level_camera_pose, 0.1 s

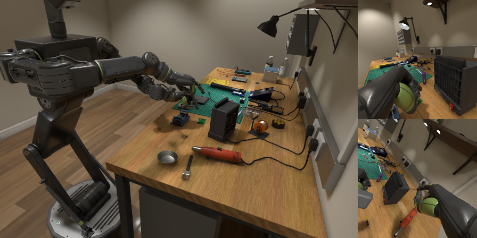R 59 331 812, 34 94 7, 92 -35 18, 0, tips 33 78 95, 29 110 121, 6 40 64, -10 37 59, -22 37 54. L 112 462 1011, 68 72 -14, -59 43 -69, 0, tips 21 -44 80, 17 -47 124, 6 -44 75, -10 -40 67, -22 -39 60. Camera 575, 2 47 88, 100 -4 0
R515583453534594507592465518000t500500500i500500500m500500500r500500500l500500500 L528615503568572486441543431000t500500500i500500500m500500500r500500500l500500500

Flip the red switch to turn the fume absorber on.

done
